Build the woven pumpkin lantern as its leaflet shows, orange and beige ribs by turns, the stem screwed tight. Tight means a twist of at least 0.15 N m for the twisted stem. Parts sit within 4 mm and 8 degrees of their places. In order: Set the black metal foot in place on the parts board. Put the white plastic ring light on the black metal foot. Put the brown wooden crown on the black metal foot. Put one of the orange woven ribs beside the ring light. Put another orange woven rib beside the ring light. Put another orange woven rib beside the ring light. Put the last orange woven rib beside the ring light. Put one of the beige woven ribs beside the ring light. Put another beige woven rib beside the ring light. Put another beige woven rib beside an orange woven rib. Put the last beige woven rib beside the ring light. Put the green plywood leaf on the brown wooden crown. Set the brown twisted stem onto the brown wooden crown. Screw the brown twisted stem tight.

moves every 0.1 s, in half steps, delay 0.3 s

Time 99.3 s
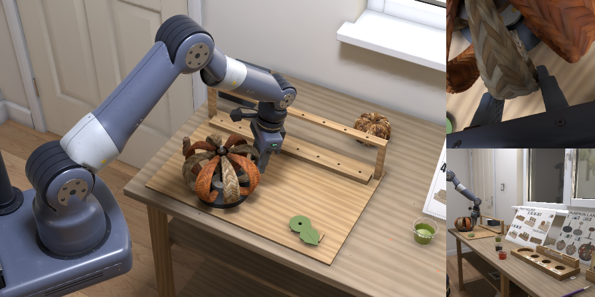C543 R515825587481598495475500597040e475709556

hold
R506488501
R518470504
R532466506
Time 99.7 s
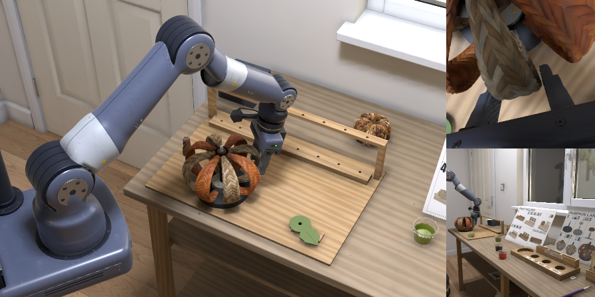C543 R515825587480598495475499597047e475709556

R546476505500502500500
R551488494499514497504
R546494470501534494500
R541498444500558491507
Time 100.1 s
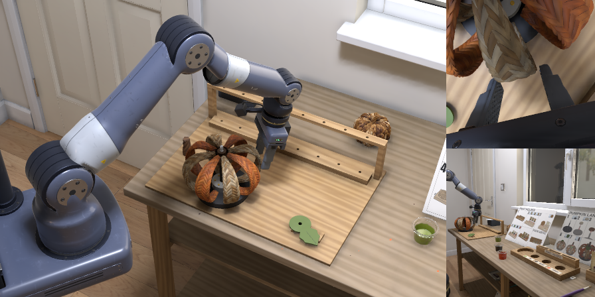C543 R519820588480598496475499597047e476709555

R536498420499578487500
R531500402498588486506
R530498395495592487500
R527500400492590488506
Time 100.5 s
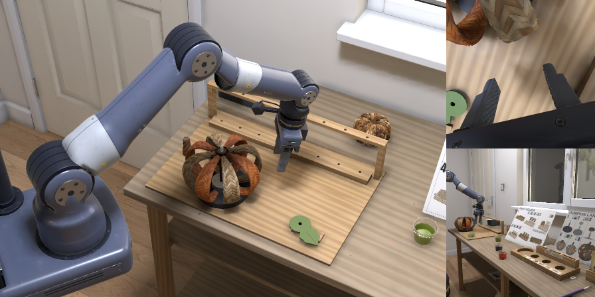C543 R529819583483599500500500600058e480710550

R524498403492586490500
R518498422493568492500
R513498442494548495500
R508500468495526498500
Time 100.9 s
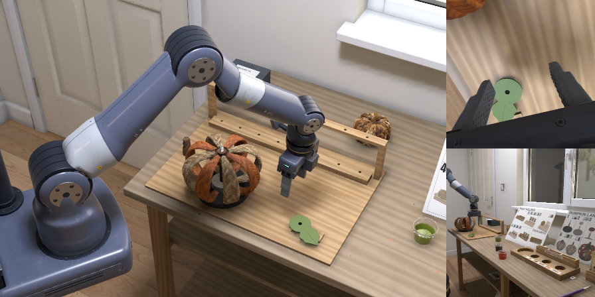C543 R537819561495600504564500577070e480704537

R501500487496510498500
R499498497498502499503
hold
hold
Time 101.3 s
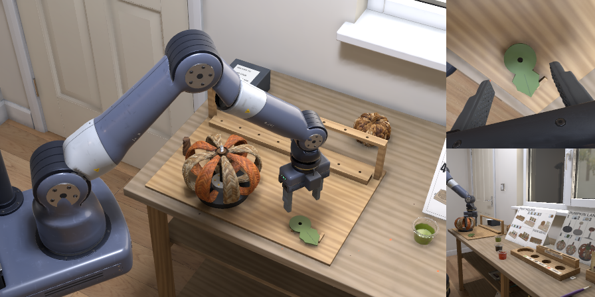C543 R540819548500600501588499547070e481702532

hold
hold
R498518499
R497538501
R497550501
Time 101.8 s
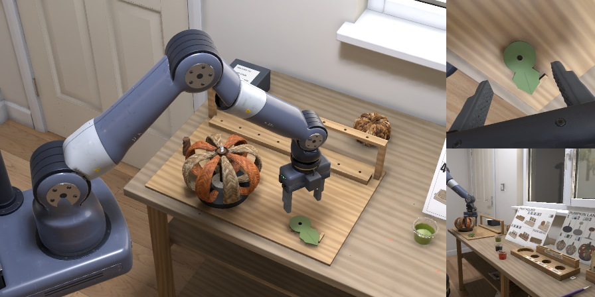C543 R540819548501600500589499546073e481702532

R498556499
R498552499
R498546499
R498530499
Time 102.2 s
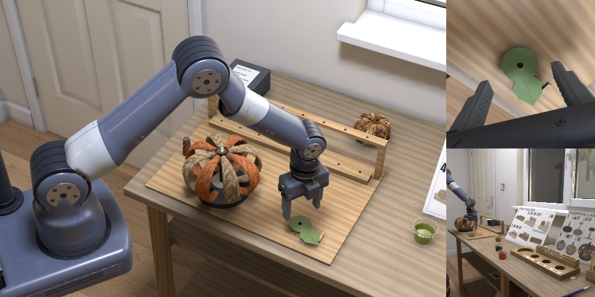C543 R540828548500600500588500547073e484706533

R496520498
R498510499
hold
hold
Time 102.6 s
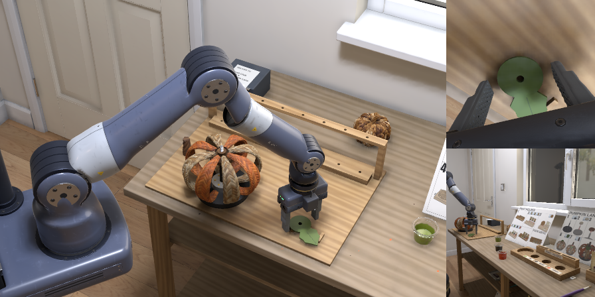C543 R540837548500600500588500547073e488713534

R498498499500500500472
hold
hold
R499498497
hold
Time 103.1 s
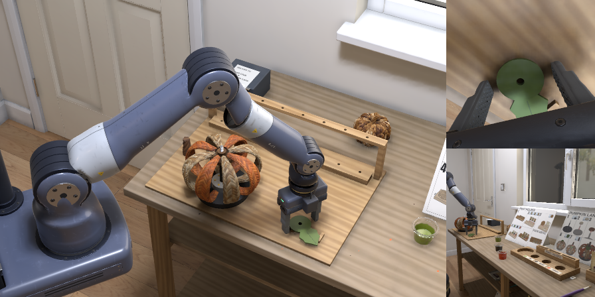C543 R540838548500600500588500547071e488714534

hold
hold
hold
R502478501
R502456501
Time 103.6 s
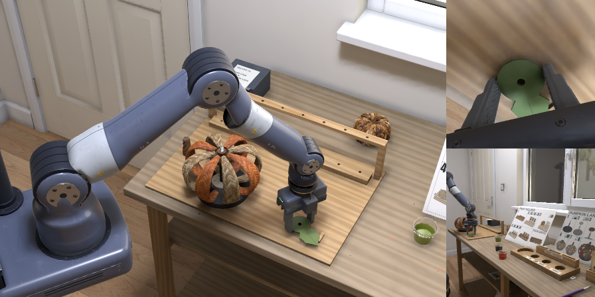C543 R539838548500600500589500547053e488714534

R495434502
R490418502
R484404506
R476402513500504500500
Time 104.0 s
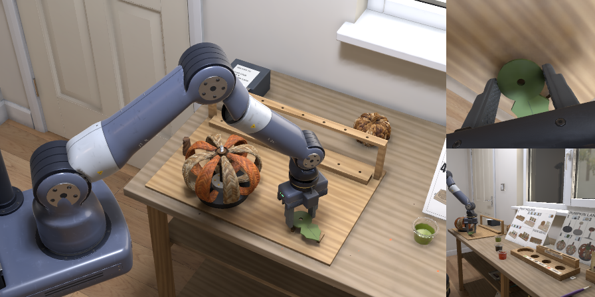C543 R540832548501600500588500547053e486711534

R462408527500510500500
R443424538499516502500
R424448551499520502500
R414468560500524500500
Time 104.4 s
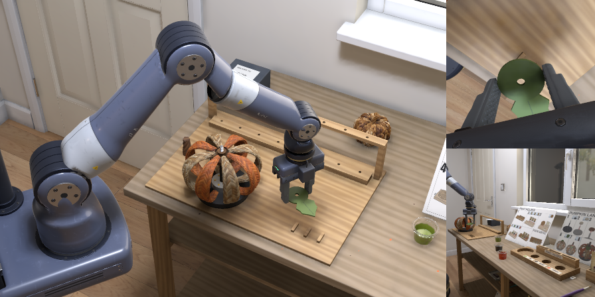C543 R536811551501600500590499545053e477698532

R408478564502528501500
R405482565502530501500
R405484565502528501500
R409486564501526503500
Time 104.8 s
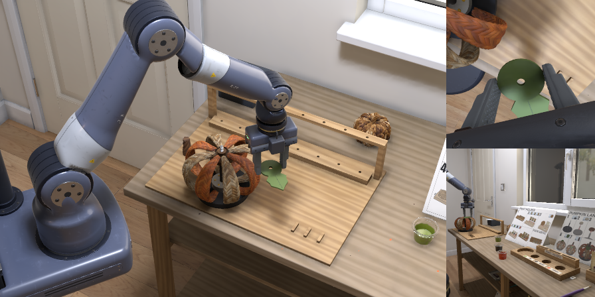C543 R519801563501600500596499529053e463687536

R426492552499522502500
R445500539500518500500
R465510524502512501500
R482518510
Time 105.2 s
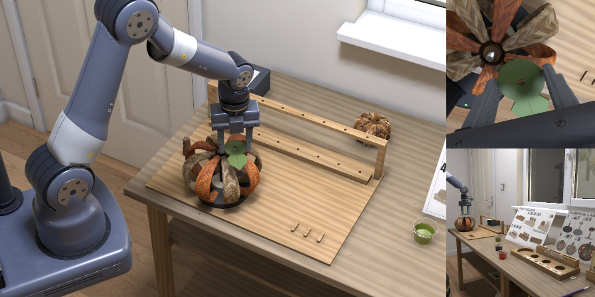C543 R499798576501600500600499509053e451680540

R493516501
hold
hold
hold
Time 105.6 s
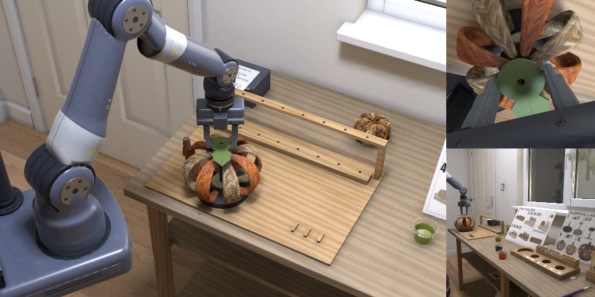C543 R492801581500600500600500502053e448680544

R503502503500502500500
R504504506500506500500
R501506503
R500508500
R500510500
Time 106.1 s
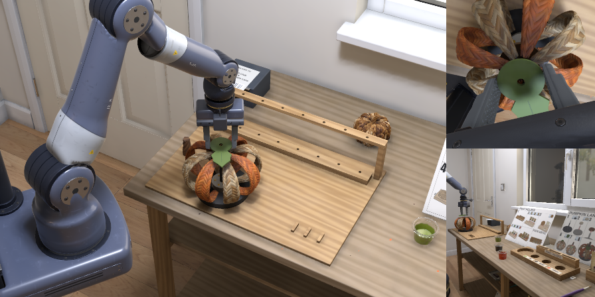C543 R492801581500600500600500501053e448681544

R498512499
R499514497
R499514497
hold
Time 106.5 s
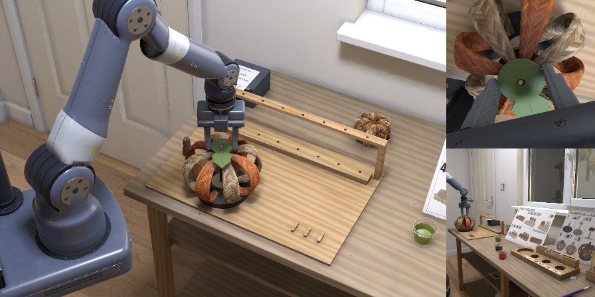C543 R492803582500600500600500499053e449682545

hold
R499502497500500500513
hold
hold
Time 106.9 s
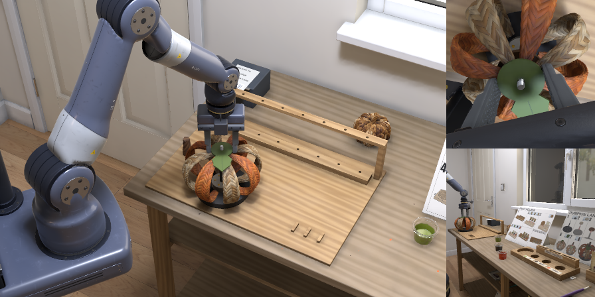C543 R492806582500600500600500499053e451683546

R498502499
R498498499
R497484501
R497468503500498500497
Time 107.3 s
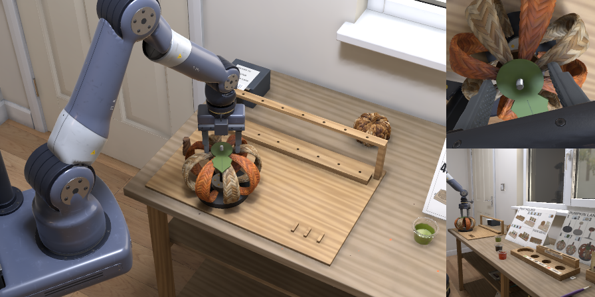C543 R493806582500600500600500499066e451683546

R489466515500496500500
R480478530500494500493
R465492554500492500500
R452504573500488500494
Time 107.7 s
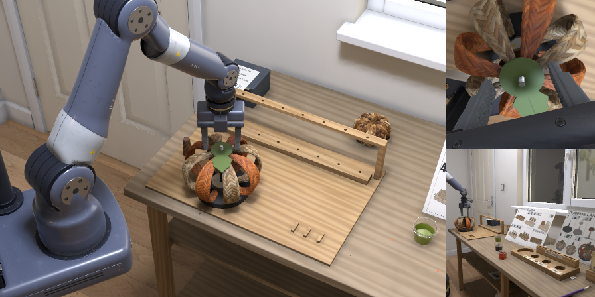C543 R492803583500600500600500500065e449682545

R444512585500484500500
R443516588501484498495
R444532580502486501500
R450548567502488501500
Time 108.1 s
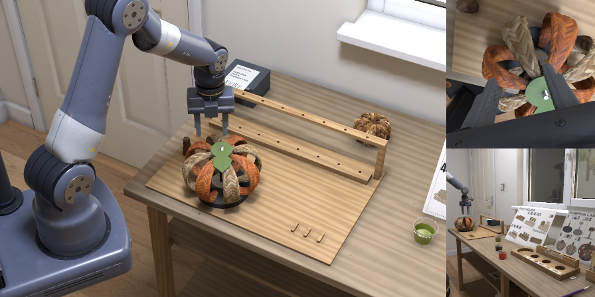C543 R485801594500600500600500506052e445682550

R463566549502492501500
R473574530502494501500
R485564513
R490542502
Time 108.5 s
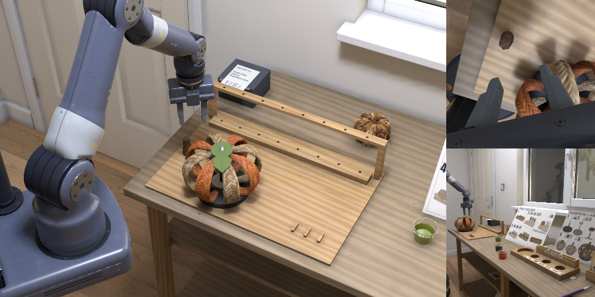C543 R472808612500600500599500517047e442688562

R496520500
R499506497
hold
hold
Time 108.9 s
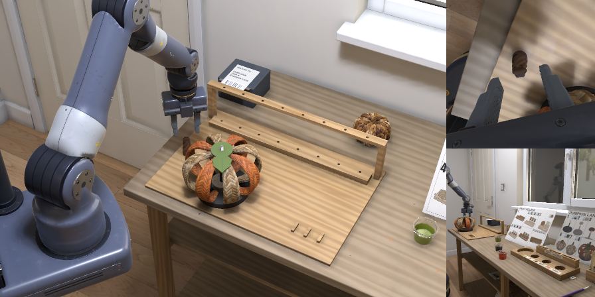C543 R468821616500600500598500520047e443695571

R499520497
R499546497
R501558498
R501556498
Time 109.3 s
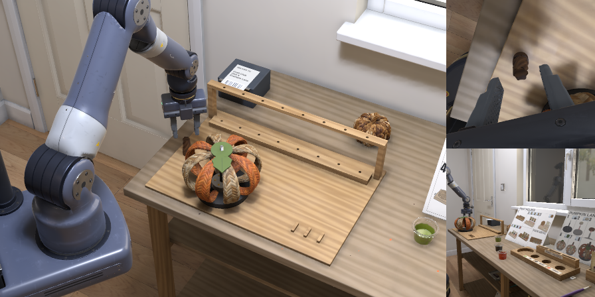C543 R468822616500600500598500520047e444696572

R499544497
R499528497
R499512497
hold
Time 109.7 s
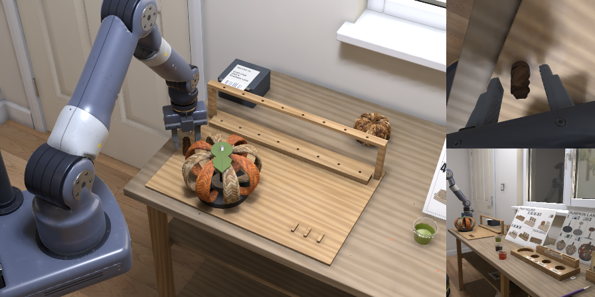C543 R468834616500600500598500520047e447703577

hold
R501498498500500500468
hold
hold
hold
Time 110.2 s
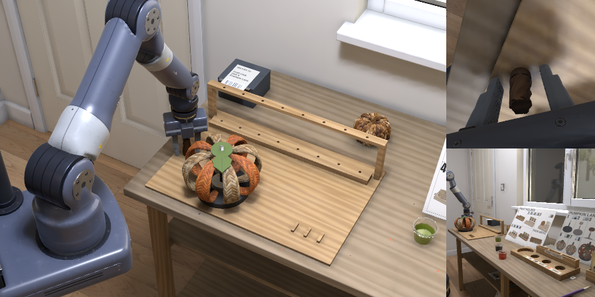C543 R468838616500600500598500520047e448706579

hold
hold
hold
hold
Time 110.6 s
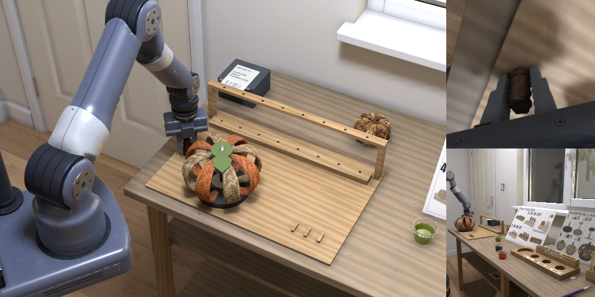C543 R468838616500600500598500520024e448706579

R497476497
R495452496
R492424494
R485406489500498500500
R487390481500490500500
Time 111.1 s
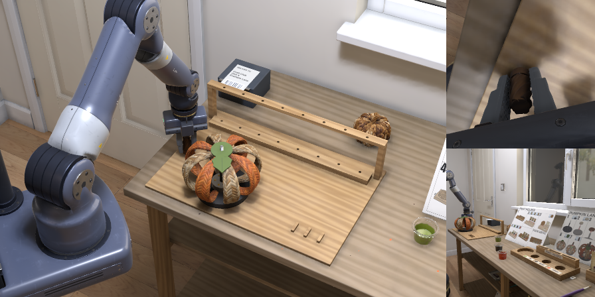C543 R468835616500600500598500520024e447705578

R493390473498480499500
R511408461498456499500
R529434450499432502500
R543458443499414502500
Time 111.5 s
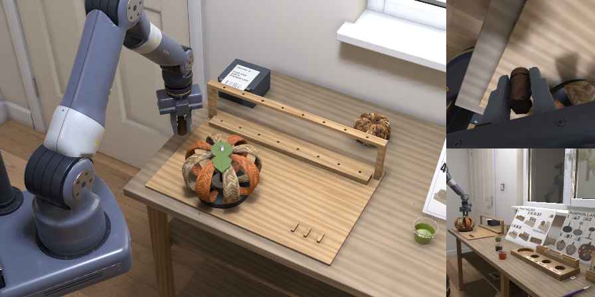C543 R466814613501600501597499525024e441691568

R551476440500406500500
R556484440499400497500
R557484438499398497500
R554482439500400500500
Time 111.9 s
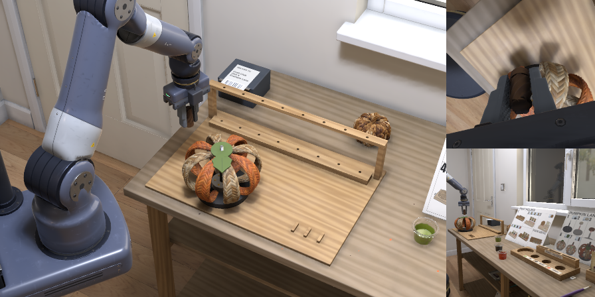C543 R473801602500600500570500572024e439682555

R553482441500404500500
R545488448501416498500
R535494461501436498500
R520508476498460499500
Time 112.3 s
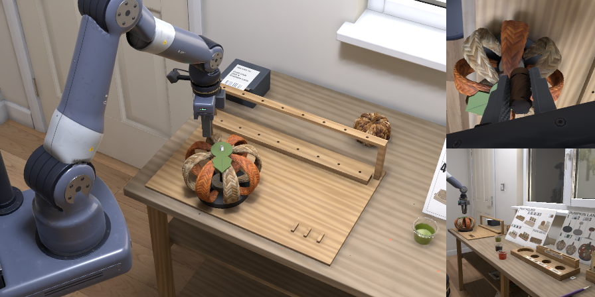C543 R485797589500600501501499600024e443679547

R510520487498480499500
R504516495
hold
hold
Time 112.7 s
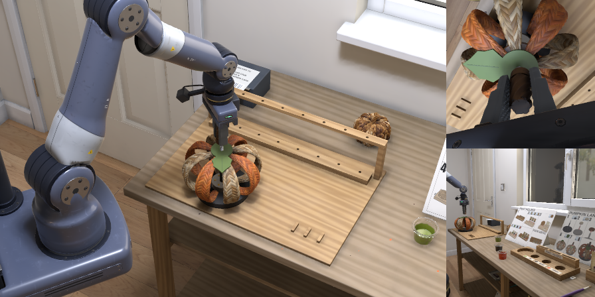C543 R492798582501600500460500592024e446679543

hold
R498500499
R498502499
R499506497
R499510497
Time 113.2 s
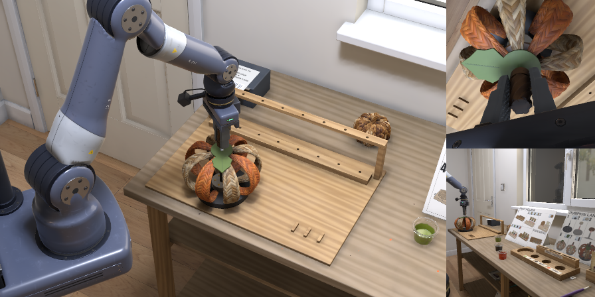C543 R492799582501600500459500591024e447680543

R499510497
R499510497
hold
hold
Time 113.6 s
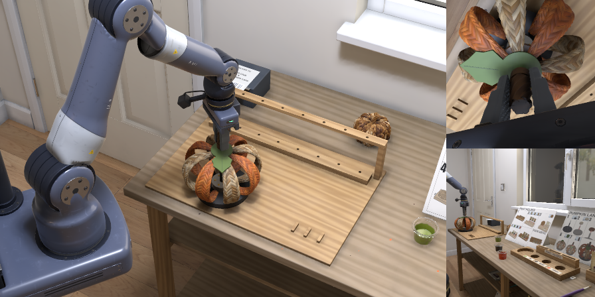C543 R492801582501600500459500591024e448680544

hold
R500500500500528500500
R500500500500560500500
R501500498500588500500
R501500498500604500500
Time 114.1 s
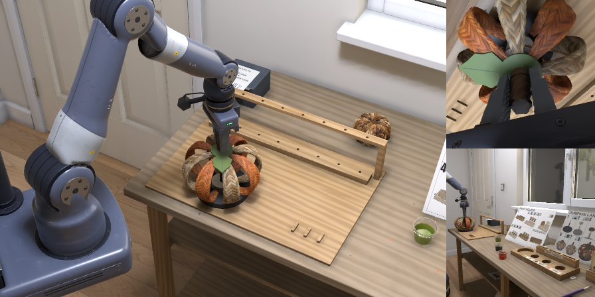C543 R492802582501600500459500591024e448681544

R499500497500612500500
R499500497500614500500
R499500497500616500500
R499500497500614500500
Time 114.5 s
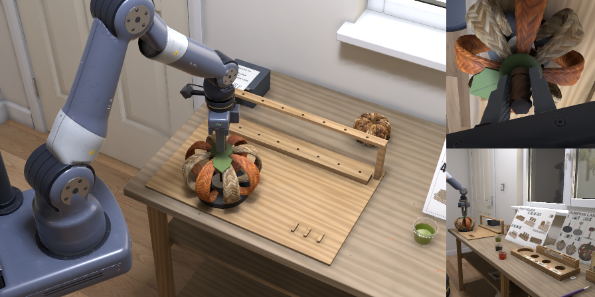C543 R492802582501600500519500598024e448681545

R499500497500614500500
R499500497500614500500
R499500497500614500500
R499500497500612500500
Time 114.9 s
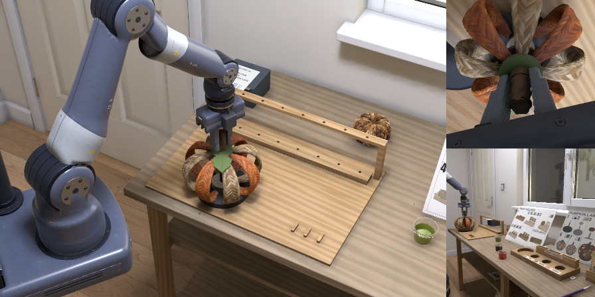C543 R492802582501600500587500549024e449681545

R499500497500614500500
R498500499500614500500
R498500499500616500500
R498500499501614498500
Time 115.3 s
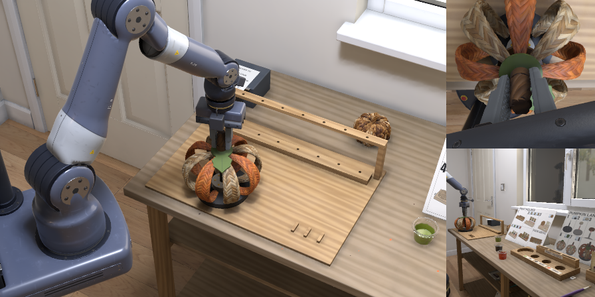C543 R492802582500600500594500465024e449681545

R498500499501614498500
R498500499500614500500
R498500499502614501500
R498500499502614501500
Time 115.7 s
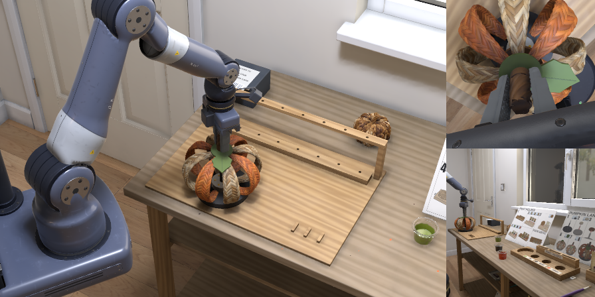C543 R492802582500600500534500406024e449681545

R498500499500614500500
R498500499500616500500
R498500499502616501500
R498500499502614501500
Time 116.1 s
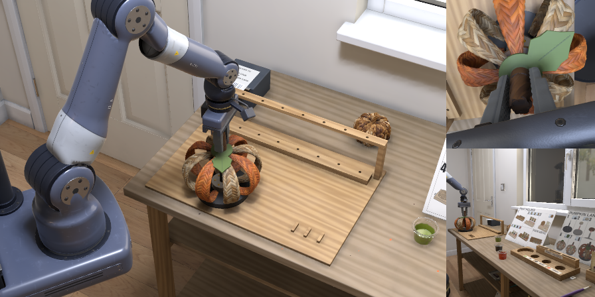C543 R492802582500600500451500413024e449681545

R500500500500612500500
R500500500500612500500
R500500500500596500500
R500500500500574500500
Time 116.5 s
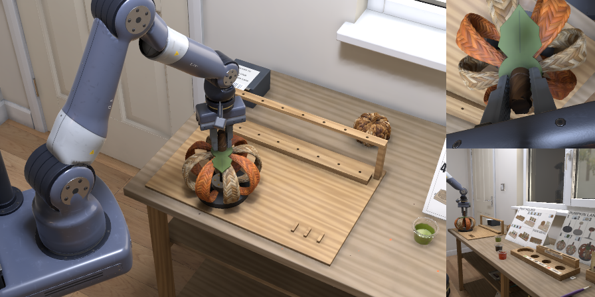C543 R492802582500600501402500481024e449681545

R500500500501540498500
R500500500501514498500
hold
hold
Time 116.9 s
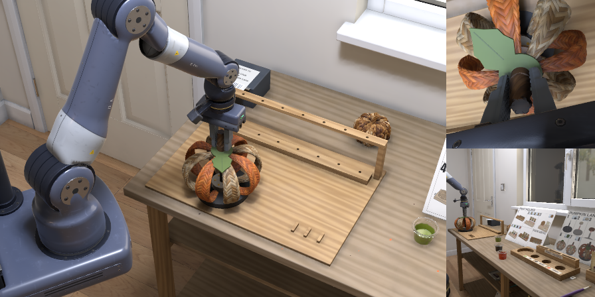C543 R492802582500600500414500551024e449681545

R500500500500498500510
R500500500500498500508
hold
R499498497
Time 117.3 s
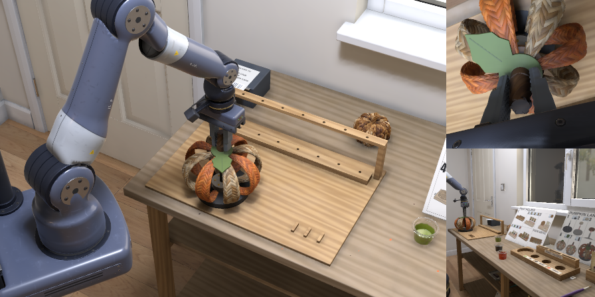C543 R492802582501600500417500556024e449681545

R499498497500496500500
R499498497500472500500
R499500497500444500500
R499500497500418500500
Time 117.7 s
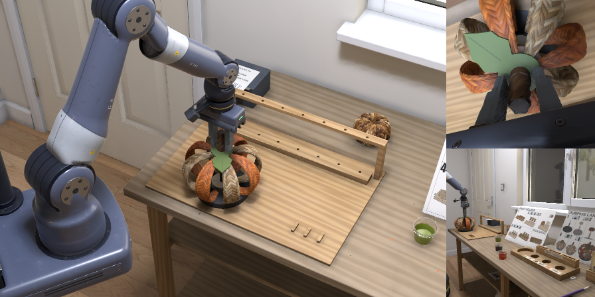C543 R492802582501600500417500555032e449681545

R501498498502400501500
R501498498502392501500
R499498497500390500500
R498500499500390500500
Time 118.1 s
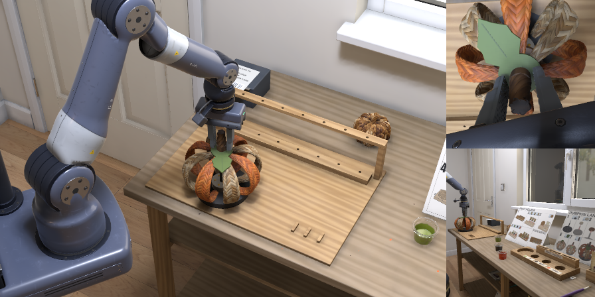C543 R492802582501600500402501519032e449681545

R498500499500390500500
R501500498500392500500
R501498498500390500500
R499498497500390500500
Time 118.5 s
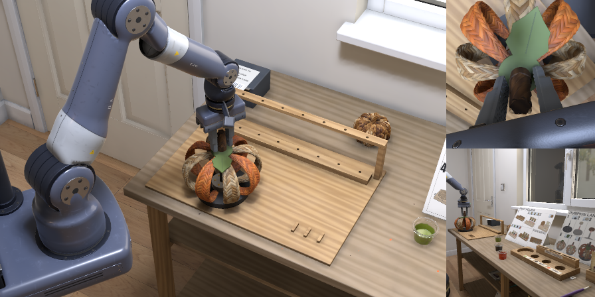C543 R492802582500600500420500441032e449681545

R498498499500390500500
R498498499500392500500
R499500497500392500500
R499500497500392500500
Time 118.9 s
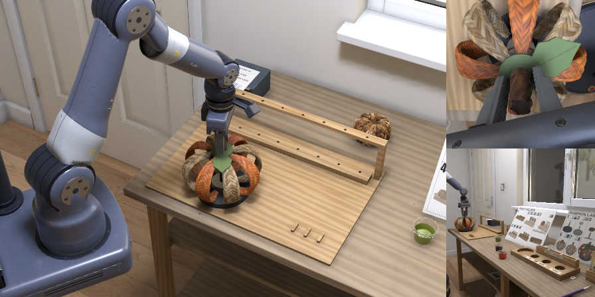C543 R492802582500600500490500400032e449681545

R501500498500388500500
R500498500500390500500
R499498497500390500500
R499498497500390500500
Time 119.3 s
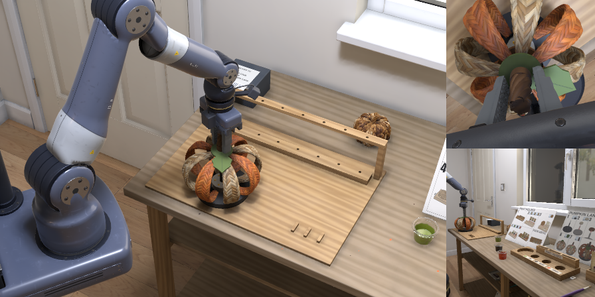C543 R492802582500600500567500426032e449681545

R499500497500392500500
R500500500500392500500
R498498499500390500500
R499498497500390500500
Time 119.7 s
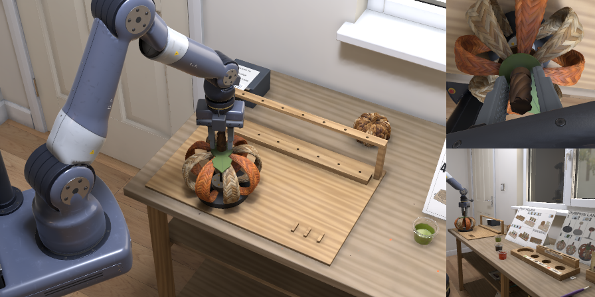C543 R492802582500600500600500500032e449681545

R499498497500392500500
R501500498500410500500
R501500498500430500500
R499498497500462500500
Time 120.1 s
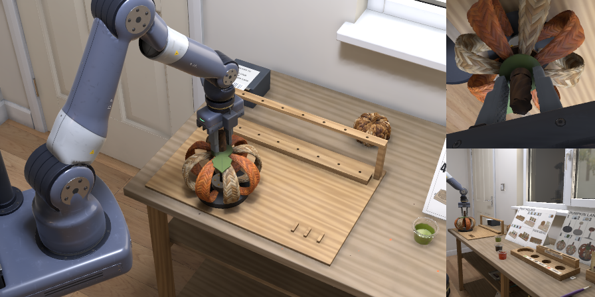C543 R492802582500600500567500574032e449681545

R498498499500486500500
hold
hold
R501498498501502498483
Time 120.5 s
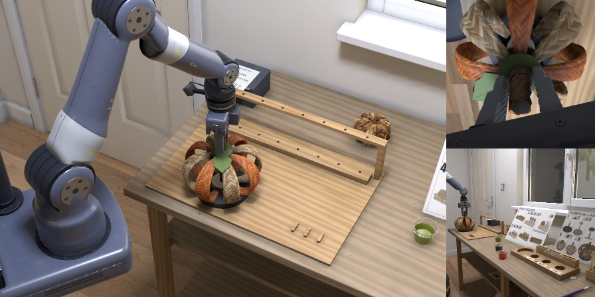C543 R492802582500600500521500598032e449681545

hold
R499500497500500500500
hold
R498500499500504500500
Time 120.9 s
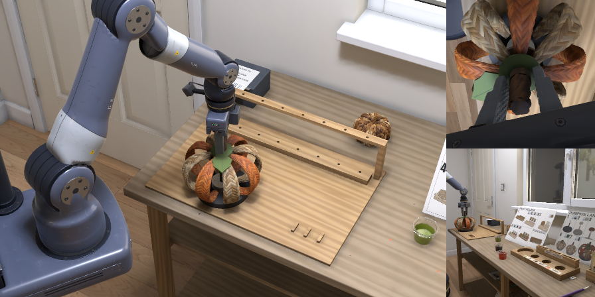C543 R492802582501600500520500598030e449681545

R498500499500528500500
R498500499502556501490
R498500499502582501500
R498500499500602500500
